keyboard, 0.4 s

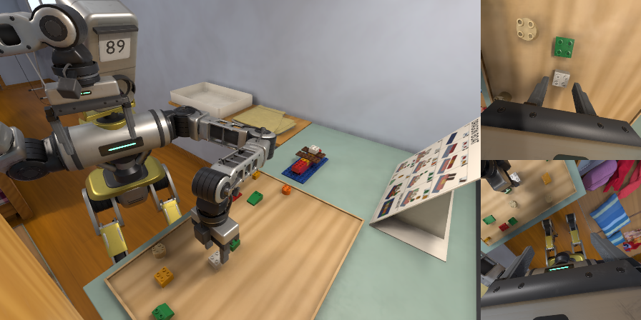R -288 244 436, 0 100 0, -83 0 -56, 110. L -53 507 356, 0 100 0, 72 0 -69, 46. Base. Camera 563, 1 56 83, 100 -1 0

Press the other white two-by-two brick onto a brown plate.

L> f25 s1
